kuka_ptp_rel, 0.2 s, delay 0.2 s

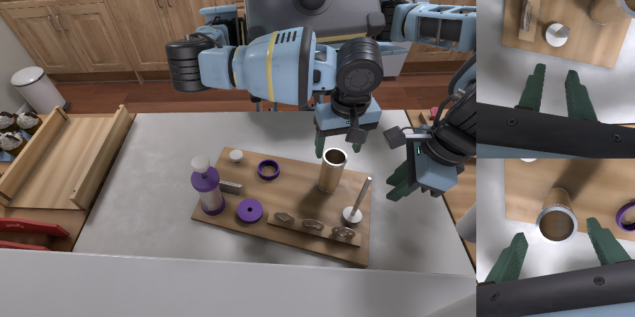R joints 141 12 -92 86 -69 92 -109, 492 2 152, -2 3 -100, 6 -100 -3, 72. L joints 141 18 -100 64 -59 88 -65, 603 81 153, -8 -23 -97, -94 35 -1, 26. Torso joints 347. Base. Camera 889 -190 628, -64 -5 -77, 4 99 -9

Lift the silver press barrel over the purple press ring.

R: PTP_REL {A1 -0.31, A2 0.19, A3 -0.01, A4 0.07, A5 -0.01, A6 -0.06, A7 -0.23}
L: PTP_REL {A1 -0.02, A2 -0.04, A3 0.00, A4 -0.06, A5 -0.01, A6 0.01, A7 -0.02}
